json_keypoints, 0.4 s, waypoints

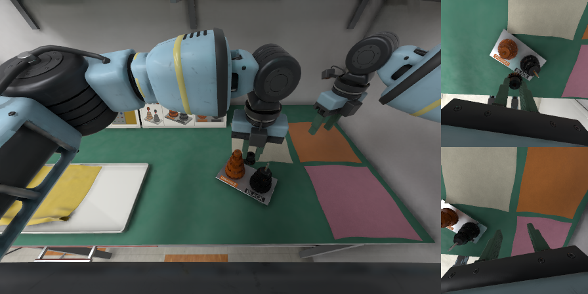R 544 -318 1003, 0 0 -100, 35 -94 0, 53. L 436 -81 1005, -1 0 -100, -17 -98 0, 22. Base. Head 0 49. Camera 190 0 1313, 66 0 -75, 0 -100 0
{"right": {"points": [543.7, -317.6, 1123.1, 531.2, -283.8, 1003.0, 556.3, -351.9, 1003.2]}, "left": {"points": [437.5, -81.8, 1125.0, 432.3, -101.8, 1005.0, 439.5, -60.9, 1005.0]}, "base": [0.0, 0.0, 0.000], "head": [0.001, 0.848]}

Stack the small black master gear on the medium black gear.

{"right": {"points": [543.8, -317.8, 1122.6, 531.3, -284.0, 1002.5, 556.4, -352.1, 1002.7]}, "left": {"points": [441.6, -136.4, 1118.6, 438.6, -146.5, 998.6, 442.2, -126.4, 998.5]}, "base": [0.0, 0.1, 0.000], "head": [0.000, 0.848]}
